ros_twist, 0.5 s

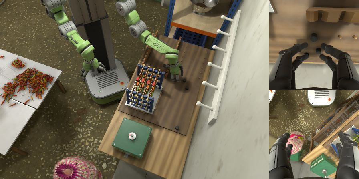R 441 -127 255, 0 0 -100, 0 100 0, 126, tips 18 -74 147, 18 74 147, -18 74 147, -18 -74 147. L 587 444 69, 24 25 -94, -71 70 0, 33, tips 18 25 146, 18 -25 146, -18 -24 146, -18 24 146. Base. Camera 1180 -143 1373, -42 17 -89, 38 92 -1

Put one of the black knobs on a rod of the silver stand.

right_twist: {linear: {x: 0.000, y: 0.000, z: 0.000}, angular: {x: 0.00, y: 0.00, z: 0.00}}
right_gripper: {position: 0.126}
right_thumb: {thumb_x: 0.000, thumb_y: 0.000, thumb_z: 0.000}
right_index: {index_x: 0.000, index_y: 0.000, index_z: 0.000}
right_middle: {middle_x: 0.000, middle_y: 0.000, middle_z: 0.000}
right_ring: {ring_x: 0.000, ring_y: 0.000, ring_z: 0.000}
left_twist: {linear: {x: 0.001, y: -0.004, z: -0.066}, angular: {x: 0.00, y: 0.00, z: 0.00}}
left_gripper: {position: 0.033}
left_thumb: {thumb_x: 0.000, thumb_y: 0.000, thumb_z: 0.000}
left_index: {index_x: 0.000, index_y: 0.000, index_z: 0.000}
left_middle: {middle_x: 0.000, middle_y: 0.000, middle_z: 0.000}
left_ring: {ring_x: 0.000, ring_y: 0.000, ring_z: 0.000}
cmd_vel: {linear: {x: 0.000, y: 0.000}, angular: {z: 0.000}}
